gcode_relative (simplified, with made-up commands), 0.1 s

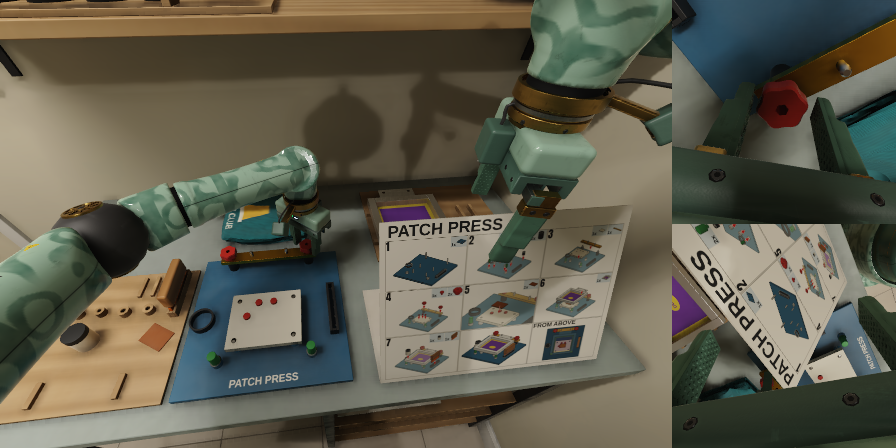R 397 -186 324, 0 0 -100, -99 17 0, 110. L 558 78 75, 1 1 -100, 56 83 1, 45. Base. Camera 150 1 551, 71 1 -71, 2 -100 0

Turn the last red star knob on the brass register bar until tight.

T2 G91 G1 X0.3 Y0.6 Z-0.2 A-0.1 B0.2 C11.7 S45.5
